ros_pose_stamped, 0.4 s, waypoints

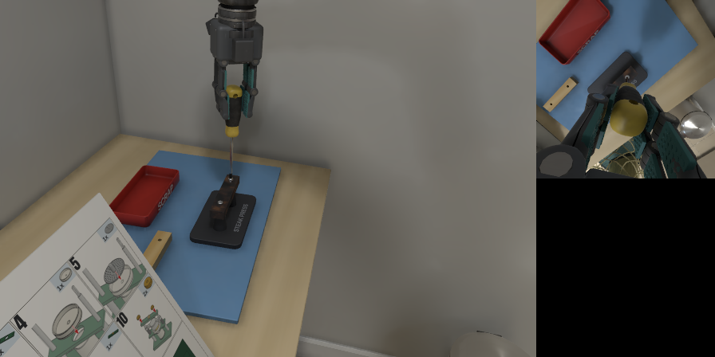R 740 -424 1057, 1 -1 -100, -66 -75 0, 31. Base. Camera 346 209 1360, 38 -76 -53, -88 -48 7
pose: {position: {x: 0.7396, y: -0.4241, z: 1.0574}, orientation: {x: 0.936, y: -0.353, z: 0.004, w: 0.001}}
gripper: {position: 0.0310}
base: {forward: 0.0000, left: 0.0000, turn_left: 0.000}

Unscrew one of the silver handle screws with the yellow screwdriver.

pose: {position: {x: 0.7365, y: -0.4339, z: 1.0521}, orientation: {x: 0.996, y: 0.092, z: 0.000, w: -0.005}}
gripper: {position: 0.0214}
